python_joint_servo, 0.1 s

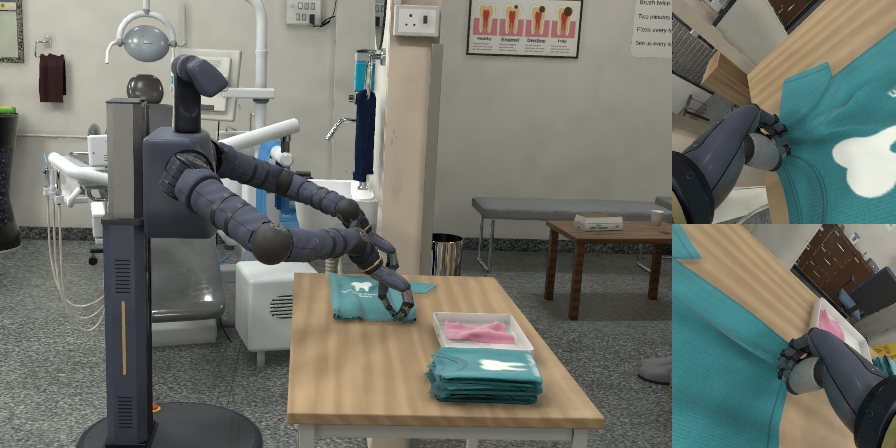R joints 63 47 -80 99 36 -62 64, 600 -215 15, 3 0 -100, 100 -3 3, 0, tips 17 47 119, 21 60 124, 4 60 124, -13 60 122, -28 62 110. L joints 65 39 -82 96 36 -64 64, 609 150 15, 2 -1 -100, -100 4 -2, 0, tips 18 -47 119, 21 -62 124, 4 -61 124, -13 -60 122, -27 -62 109. Torso joints 555. Base. Camera 303 -2349 705, 6 98 -21, 100 -6 3
right.servo_j([1.103, 0.827, -1.399, 1.730, 0.633, -1.085, 1.120])
right.gripper.move(0.000)
right.move_thumb(0.017, 0.047, 0.119)
right.move_index(0.021, 0.060, 0.124)
right.move_middle(0.004, 0.060, 0.124)
right.move_ring(-0.013, 0.060, 0.122)
right.move_little(-0.028, 0.062, 0.110)
left.servo_j([1.134, 0.677, -1.427, 1.669, 0.632, -1.113, 1.116])
left.gripper.move(0.000)
left.move_thumb(0.018, -0.047, 0.119)
left.move_index(0.021, -0.062, 0.124)
left.move_middle(0.004, -0.061, 0.124)
left.move_ring(-0.013, -0.060, 0.122)
left.move_little(-0.027, -0.062, 0.109)
torso.move(0.555)
base.move(0.000, 0.000, 0.000)

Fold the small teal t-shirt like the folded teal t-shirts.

right.servo_j([1.103, 0.825, -1.400, 1.727, 0.634, -1.084, 1.119])
right.gripper.move(0.003)
right.move_thumb(0.016, 0.040, 0.122)
right.move_index(0.021, 0.058, 0.124)
right.move_ring(-0.013, 0.057, 0.122)
right.move_little(-0.028, 0.059, 0.110)
left.servo_j([1.133, 0.676, -1.428, 1.666, 0.634, -1.112, 1.114])
left.gripper.move(0.004)
left.move_thumb(0.016, -0.040, 0.123)
left.move_index(0.021, -0.058, 0.124)
left.move_ring(-0.013, -0.059, 0.122)
left.move_little(-0.027, -0.060, 0.109)
